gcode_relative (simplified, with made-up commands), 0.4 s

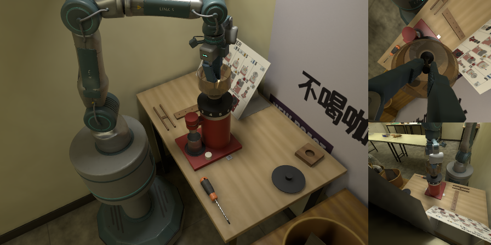R 461 -129 358, 1 1 -100, 79 62 1, 15. Base. Camera 157 -874 980, 15 67 -73, 94 -32 -10

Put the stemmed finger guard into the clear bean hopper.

G91 G1 X-0.2 Y-0.3 Z-0.3 A0.0 B0.0 C0.0 S29.6
